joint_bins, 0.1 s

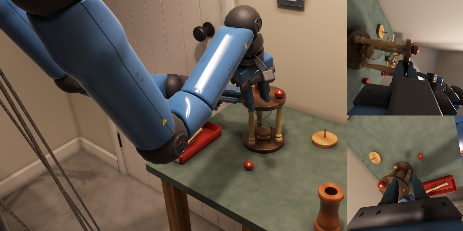R joints -15 17 100 -1 -104 -66, 558 -94 190, 22 5 -97, -96 17 -21, 36. L joints -2 18 51 101 -64 -24, 609 4 146, 45 -89 0, 0 0 100, 13. Torso joints 787. Base. Camera -96 -718 718, 46 72 -52, 79 -60 -12

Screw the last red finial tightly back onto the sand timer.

128 124 129 130 130 115 113 128 128 128 128 128 128 1 128 128 128 128
